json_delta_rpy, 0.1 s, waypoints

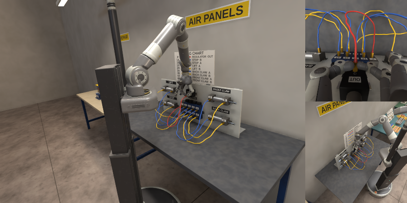R 406 418 277, -1 -1 -100, -61 79 0, 6, tips 0 -17 158, 30 95 176, 0 12 161, -30 94 177. Base. Camera 176 -952 701, -4 95 -31, 100 1 -10

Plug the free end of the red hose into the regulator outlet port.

{"arm": {"position": {"x": 4.5, "y": 3.7, "z": 0.2}, "rotation": {"roll": -0.4, "pitch": 0.2, "yaw": 0.3}, "grip": 0.00, "thumb": {"thumb_x": 0.0, "thumb_y": 17.7, "thumb_z": -13.7}, "index": {"index_x": 0.0, "index_y": -0.5, "index_z": 0.4}, "middle": {"middle_x": 0.0, "middle_y": -26.4, "middle_z": -18.6}, "ring": {"ring_x": 0.0, "ring_y": -0.1, "ring_z": 0.1}}}
